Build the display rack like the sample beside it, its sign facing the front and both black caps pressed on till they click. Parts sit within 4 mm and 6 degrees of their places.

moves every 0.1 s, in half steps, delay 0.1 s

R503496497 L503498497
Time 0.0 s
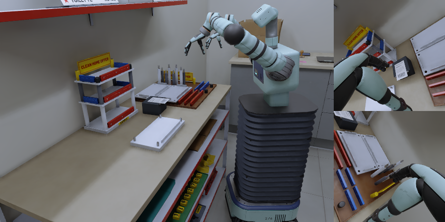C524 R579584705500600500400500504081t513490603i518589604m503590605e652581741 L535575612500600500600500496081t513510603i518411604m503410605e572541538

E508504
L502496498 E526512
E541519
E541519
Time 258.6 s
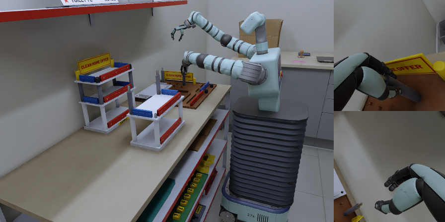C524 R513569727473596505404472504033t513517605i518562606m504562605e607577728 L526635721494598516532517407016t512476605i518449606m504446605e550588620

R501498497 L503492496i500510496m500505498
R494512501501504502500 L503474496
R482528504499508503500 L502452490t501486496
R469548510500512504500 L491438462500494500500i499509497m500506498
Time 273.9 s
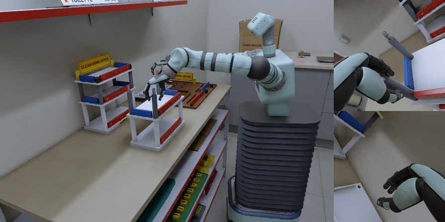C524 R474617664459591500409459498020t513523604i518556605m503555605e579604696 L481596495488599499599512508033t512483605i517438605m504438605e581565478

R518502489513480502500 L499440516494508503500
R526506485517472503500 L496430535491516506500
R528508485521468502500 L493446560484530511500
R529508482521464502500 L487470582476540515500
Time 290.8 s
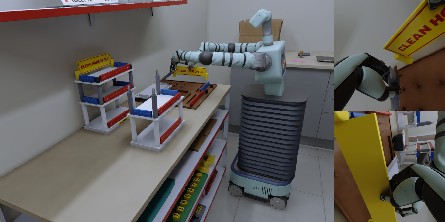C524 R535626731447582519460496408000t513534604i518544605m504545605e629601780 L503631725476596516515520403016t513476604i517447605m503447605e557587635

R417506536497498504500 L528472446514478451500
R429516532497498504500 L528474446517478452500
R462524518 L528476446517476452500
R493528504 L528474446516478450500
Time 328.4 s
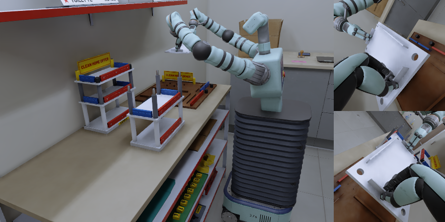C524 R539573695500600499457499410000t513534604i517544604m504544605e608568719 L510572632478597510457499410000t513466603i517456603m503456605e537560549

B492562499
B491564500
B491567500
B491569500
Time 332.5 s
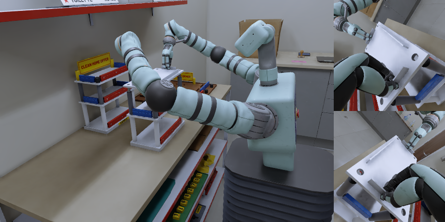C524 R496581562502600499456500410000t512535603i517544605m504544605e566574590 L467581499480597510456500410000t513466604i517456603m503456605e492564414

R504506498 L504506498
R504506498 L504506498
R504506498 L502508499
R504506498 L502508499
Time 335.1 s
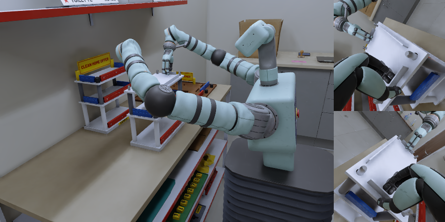C524 R497587562502600499456500410017t513523604i518553605m503553605e567578592 L466587499480597510456500410016t512476605i517448605m503446605e491567413

R504464500500502500500 L503492501i501494501
R519468511500518500500 L502486499
R534482524500538500500 L504476498i500503500
R543494535500550500500 L503470501500496500500
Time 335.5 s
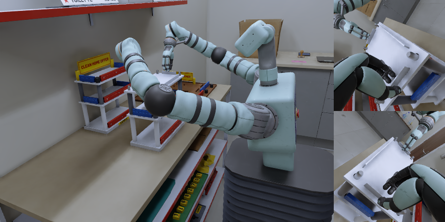C524 R498582563502600499451500413016t513525604i518553605m503553605e569575592 L466586499480597510456500410018t512475605i518442606m504446605e491567413

R544502536501552502500 L500468504499492498500i499504499
R532520540502552499500 L495472504500486496500
R519538544502552499500 L491478504500482496500
R505558547500548500500 L488480503500480496500
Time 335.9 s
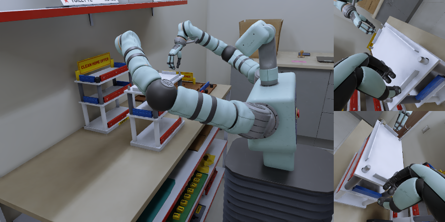C524 R506584572501600499421500438016t513525604i518553605m503553605e584575601 L466580500481598508462500408016t512475605i518446605m504446605e492564415

R495576549500544500500 L488478503501478493500
R487584546500538500500 L488478503501478493500e506482513
R481586544500534500500 L491480504500480496500
R479586543502532499500 L493480503500482496500
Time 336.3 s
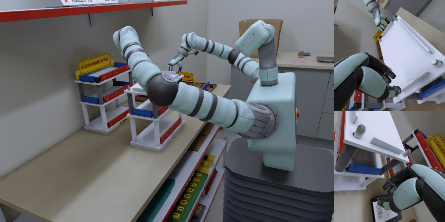C524 R505600582501600499405500469016t513525604i518553605m503553605e593581605 L463576501485599505477502403016t512475605i517446605m504446605e493561417

R478586542503530501500 L494482501500484496500
R477586540501530502500 L494486501500486496500
R478582537501528502500 L496488500501488497500
R483564530503522501500 L498490501500492500500
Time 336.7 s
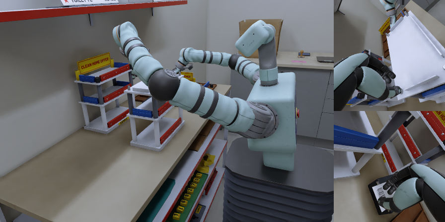C524 R500620592501600499400501492016t513525604i518553605m503553605e594589606 L461572502488599503490502401016t512475605i517446605m504446605e494558419

R489542519502516499500 L500492500500496500500
R495520509500510500500
hold
R501498497
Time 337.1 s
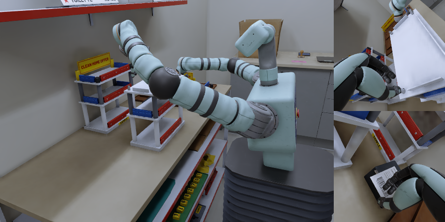C524 R497631598501600499400501506016t513525604i518553605m503553605e593594606 L460571503489599503494502400016t512475605i517446605m504446605e495557420

hold
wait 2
R501496497
R499494494 L502496495
hold
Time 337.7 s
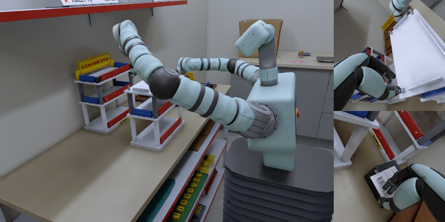C524 R496631597501600499400501506016t513525604i518553605m503553605e593594606 L460571502489599503494502400016t512475605i517446605m504446605e495557420

hold
hold
hold
B502495493
B506486481
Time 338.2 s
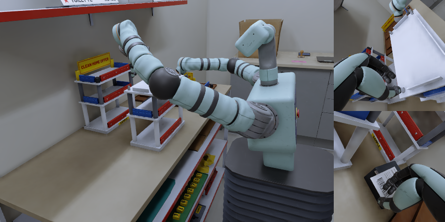C524 R496631597501600499400501506016t513525604i518553605m503553605e592594606 L460571502489599503494502400016t512475605i517446605m504446605e495557420

R503500505 B511474467
B515464454
B517455443
B519448436
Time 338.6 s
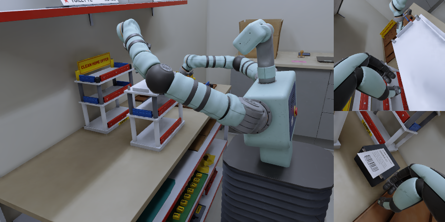C524 R509631617501600500401501515016t513525604i518553605m503553605e606594618 L464571525489599505484503401016t512475605i517446605m504446605e491557443

B521444431
B521443428
B520445430
B519449435
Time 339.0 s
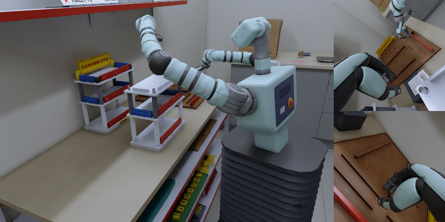C524 R546631660500600499406501535016t513525604i518553605m503553605e640594640 L483571581490599506464502407016t512475605i517446605m504446605e491557491

B517454442
B515462452
B511472464
B507483478
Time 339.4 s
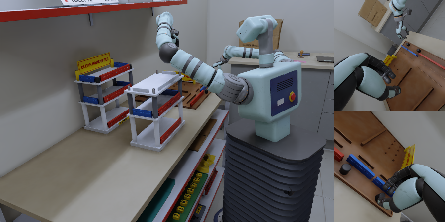C524 R584632690500600499414500552016t513525604i518553605m503553605e673594652 L508571623491599508448502415016t512475605i517446605m504446605e499557533

B503493491
L492498487
hold
hold
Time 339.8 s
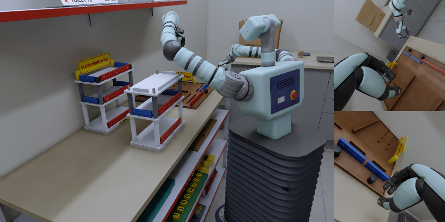C524 R593631695500600499417501555016t513525604i518553605m503553605e680593654 L514571631492599508444502417016t512475605i517446605m504446605e502557542

hold
hold
hold
hold
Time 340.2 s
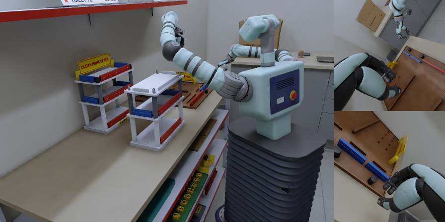C524 R593631695500600499417501555016t513525604i518553605m503553605e680594654 L514571631492599508444502417016t512475605i517446605m504446605e502557542

hold
hold
Rt500496500i500505500m500505500 L512512508500498500500t500504500i500497500m500496500
Rt500492500i500509500m500509500 L525530520498494499500t500508500i500492500m500491500
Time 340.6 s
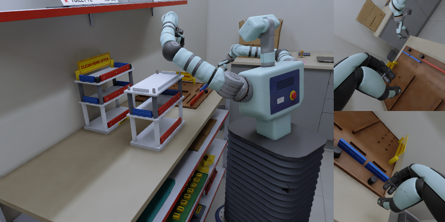C524 R592631695500600499417501555016t513525604i518553605m503553605e680594654 L514571630492599509444502417016t512475605i517446605m504446605e502557542

L540548530499490497500m500492500
L549560538499488497500
L552566540498488496500
L554568541498488496500
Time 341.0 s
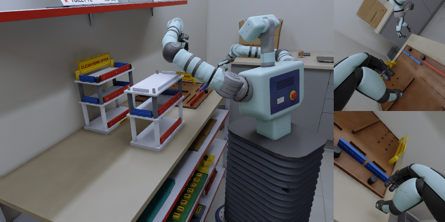C524 R593631695500600499417501555032t512518604i518562605m503562605e680594654 L522582637492599507450502413031t512482605i517439605m504438605e502560546

L555568544499486497500
L555568544499486497500e521514543
L556568543499488497500e525516546
L556568543499488497500e530518552
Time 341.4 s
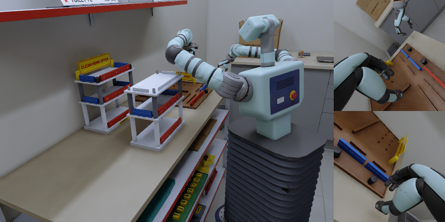C524 R593631695500600499417501555033t512517604i518562605m503562605e680594654 L534598648495600504459501409032t512483605i517438605m504438605e506563555

L555568544499486494500
L555568544499486497500
L553570543499486497500
L553570543499486497500
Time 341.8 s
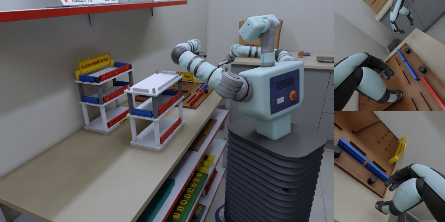C524 R593631695500600499417501555033t512517604i518562605m503562605e680594654 L546614658497600502469501405032t512483605i517438605m504438605e513567566

L553568543499486497500
L551568539499488497500
L539574531499490497500
L527574521501492498500e535546531
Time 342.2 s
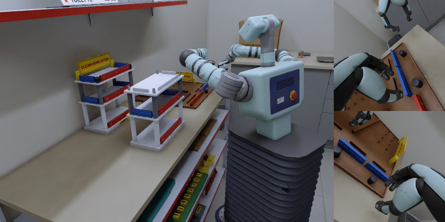C524 R593631695500600499417501555033t512517604i518562605m503562605e680594654 L558630668499600500478500402032t512483605i517438605m504438605e524575578

L512558508e521534519
L503538499e510522510
L499518497
hold
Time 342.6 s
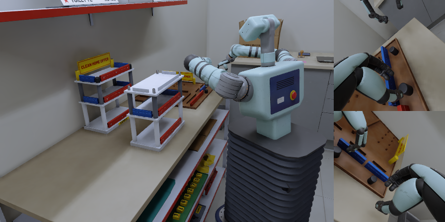C524 R593631695500600499417501555033t512517604i518562605m503562605e680594654 L562644671500600500482500402032t512483605i517438605m504438605e529582582

hold
hold
hold
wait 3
L499508494
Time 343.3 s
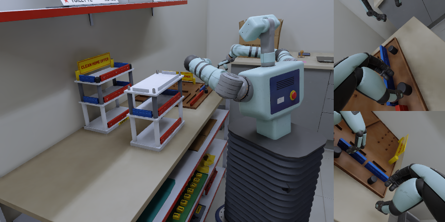C524 R593631695500600499417501555033t512517604i518562605m503562605e680594654 L562645672500600500482500402032t512483605i517438605m504438605e529582582

L500520493
L499524494501500498500
L499524494
L501520496
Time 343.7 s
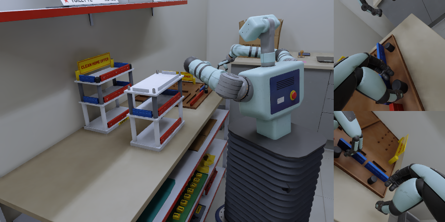C524 R593631695500600499417501555033t512517604i518562605m503562605e680594654 L562649671500600500482500402032t512483605i517438605m504438605e529584583

L501514496
L501506496
hold
hold
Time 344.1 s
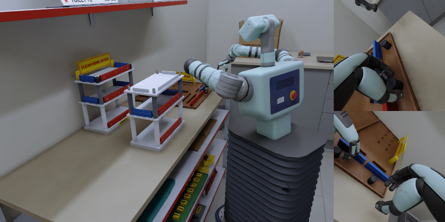C524 R593631695500600499417501555033t512517604i518562605m503562605e680594654 L562653671500600500482500402032t512483605i517438605m504438605e529587583

L499496497t501496500i500502500m500503500
Lt501494500i500504500m500505500
Lm500505500
Lt500495500i500504500m500505500
Lt500496500i500504500m500505500
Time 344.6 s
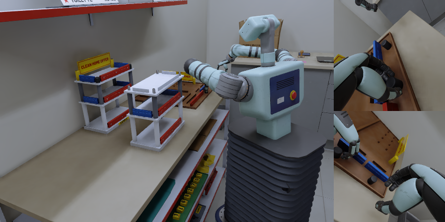C524 R593631695500600499417501555033t512517604i518562605m503562605e680594654 L562653671500600500482500402023t513478605i517442605m504442605e529587583

Lt500496500i500504500m500505500
Lt500496500i500504500m500505500
Lt500501500i500504500m500500499
Lt500494498i500502499m500502499
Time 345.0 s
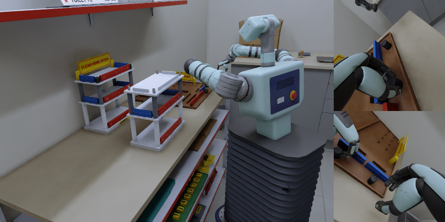C524 R593631695500600499417501555033t512517604i518562605m503562605e680594654 L562653671500600500482500402018t513476605i517445605m504446606e529587583

Lt501487496i500506498m500504498
R499498497500502500500 L501494496t502481494i500508497m500506498
R494500498500512500500 L499478494t501488497i500506499m500505499
R487502501500522500500 L495456489i500506498m500505498
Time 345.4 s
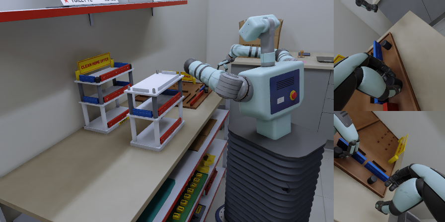C524 R593631695500600499418501557033t512517604i518562605m503562605e680594654 L562652671500600500482500402015t513474604i518446605m503446605e529587583

R479506503501536498500 L484438470t500490497
R475510505503548499500 L472426452
R471510504503554499500 L466420443e457440456
R469510506500554500500 L466418440t501487496i499507498m501506498
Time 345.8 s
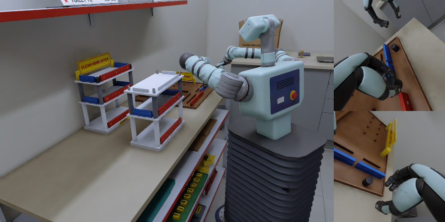C524 R588634696500600499438501579033t512517604i518562605m503562605e675593655 L557638664500600501482501402015t513474604i518446605m503446605e522578578

R471512507500554500500 L467418439t501485495i499508498
R472514505503554499500 L467420439497502501500
R471512507503556499500 L466418440
R471512507502556501500 L464418442m500507497
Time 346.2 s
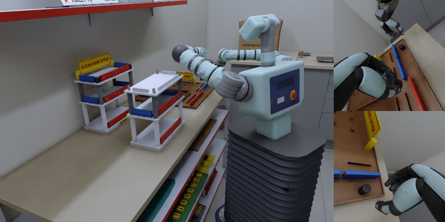C524 R581638699500600499476501597033t512517604i518562605m503562605e662593657 L550621652500600501481501402015t513474604i518446605m504446606e513565565

R472512505503552499500 L466418440
R475514505501548498500 L467418442
R482520502500534500500 L467420442e483470440
R493526500502518501500 L467418442e487470441
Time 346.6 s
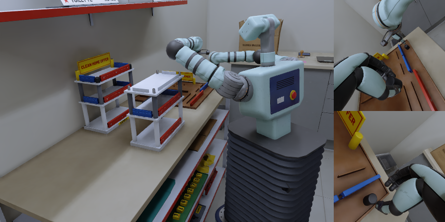C524 R575641701500600499514500599033t512517604i518562605m503562605e646594656 L542604639500600501481501402015t513474604i518446605m504446605e507557551

R499516497 L469416443
L469416443
L467418442
L467418442
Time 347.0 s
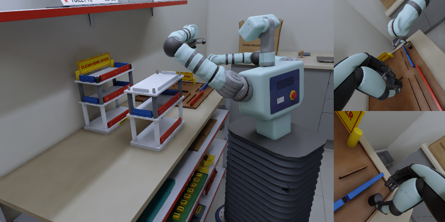C524 R575645701500600500519500598033t512517604i518562605m503562605e643596655 L535586627500600501481501402015t513474604i518446605m503446605e504551537

L466420443
L470426448
L478442458
L486460474
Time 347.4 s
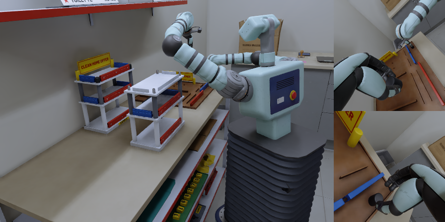C524 R575645700500600500518500598033t512517604i518562605m503562605e643596655 L528570615500600501481501402015t513474604i518446605m503446605e503549526

R503498499 L495480487t501488496i500507498m500506498
L499492494t500490497i500506498m500505498
hold
hold
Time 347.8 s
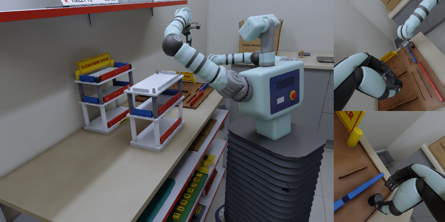C524 R575645701500600500518500598033t512517604i518562605m503562605e643596655 L526567613500600500481500402015t513474604i518446605m503446605e503548524

hold
hold
R504496498 L504498501
R506496499
hold
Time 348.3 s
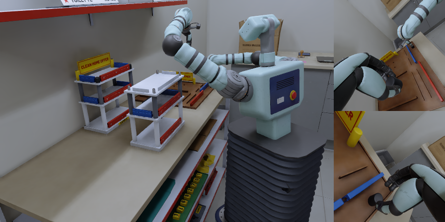C524 R575645701500600500518500598033t512517604i518562605m503562605e643596655 L526567613500600500481500402015t513474604i518446605m503446605e503548524

L504498498
hold
hold
R502508497
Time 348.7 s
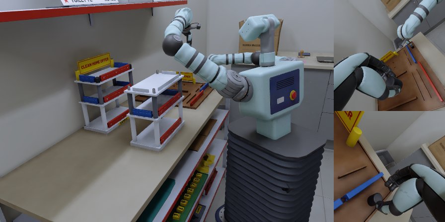C524 R575645701500600500518500598033t512517604i518562605m503562605e643596655 L527567613500600500481500402015t513474604i518446605m503446605e503548524

R501520496
R501524496498500499500
R502524497
R502520497
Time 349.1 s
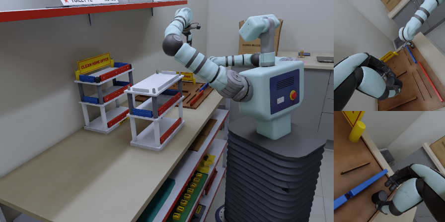C524 R575650700500600499518500598033t512517604i518562605m503562605e643598655 L527567613500600500481500402015t513474604i518446605m503446605e503548524

R501514498
R501506498
hold
hold
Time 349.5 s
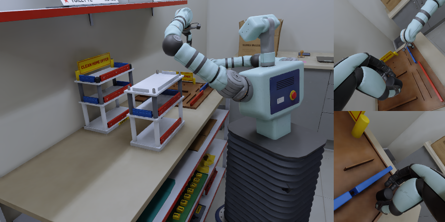C524 R575653700500600499518500598033t512517604i518562605m503562605e643600655 L527567613500600500481500402015t513474604i518446605m503446605e503548524

Rt500502500i500498500m500498500
Rt500504500i500496500m500495500
hold
Rt500504500i500496500m500495500
Ri500496500m500495500
Rt500503500i500496500m500495500
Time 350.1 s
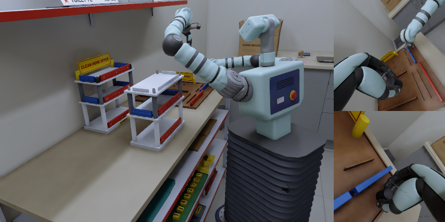C524 R575653700500600499518500598024t513521604i518558605m503557605e643600655 L527567613500600500481500402015t513474604i518446605m503446605e503548524

Ri500496500m500495500
Rt500503500i500496500m500495500
Rt500499500i500496500m501500500
Ri500496500m500501500
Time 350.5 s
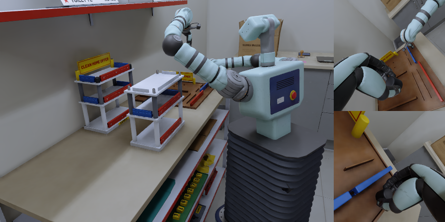C524 R575653700500600499518500598018t513522604i518554605m503552606e643600655 L527567613500600500481500402015t513474604i518446605m503446605e503548524

Rt500504499i500499499m500498499
Rt501512497i500496498m500496498
R501492498t501514497i500495498m500495498
R501474498t501510498i500495499m500497499
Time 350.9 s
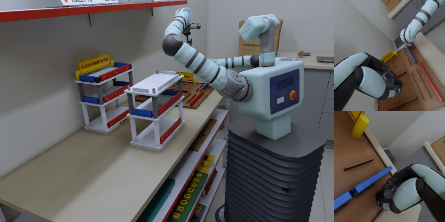C524 R575653700500600499518500598017t513523604i518553605m503552605e643600655 L527567613500600500481500402015t513474604i518446605m503446605e503548524

R502450497t501510498i499494499m500496499
R502422497i499493498
R502400497
R502390497
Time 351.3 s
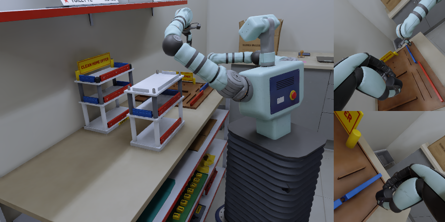C524 R575640700500600500518500598016t513524604i518553605m503552605e643595655 L527567613500600500481500402015t513474604i518446605m503446605e503548524

R502390497
R501390498
R501392498500496500500
R502404497500482500500
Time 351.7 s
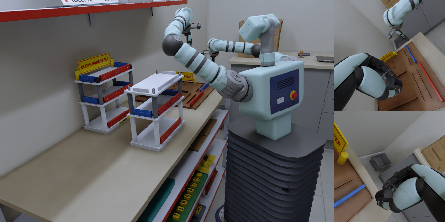C524 R575616700500600499518501598016t513524604i518552605m503551605e642583654 L527567613500600500481500402015t513474604i518446605m503446605e503548524

R504420498500470500500
R504442498502464501500
R504462498502464501500
R503476499500464500500
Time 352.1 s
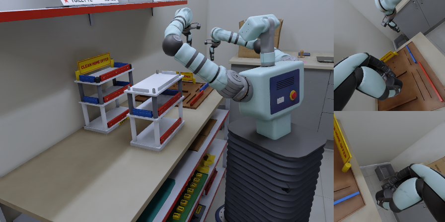C524 R575600700500600500495500600016t513524604i518552605m503551605e645577653 L527567613500600500481500402015t513474604i518446605m503446605e503548524

R501482498500462500500e517502504
R501486498500462500500 Le503496502
R502490497500464500500
R502492497500464500500
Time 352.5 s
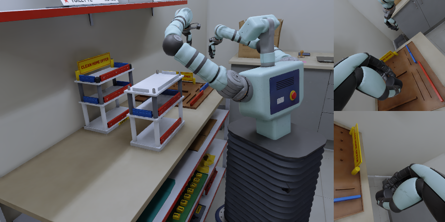C524 R575597700500600500467500594016t513524604i518552605m503551605e649577654 L527567613500600500481500402015t513474604i518446605m503446605e503547524

R502496497500466500500
R503496499502474501500 Lt502490497i499506498
R503496499500482500500
R501496498500490500500
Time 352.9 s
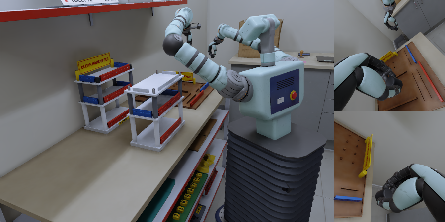C524 R575597700500600500446500584016t513524604i518552605m503551605e653580655 L527567613500600500481500402015t513474604i518446605m503446605e503547524

hold
hold
hold
B497506507
Lt500489497 B493515521
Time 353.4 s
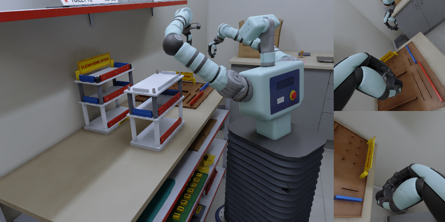C524 R575597700500600500444500583016t513524604i518552605m503551605e653580655 L527567613500600500481500402015t514474604i517446605m503447605e503547524

B488525535
Rt500510497i500494498 B483535547
B479543557
R497492487 B476548565
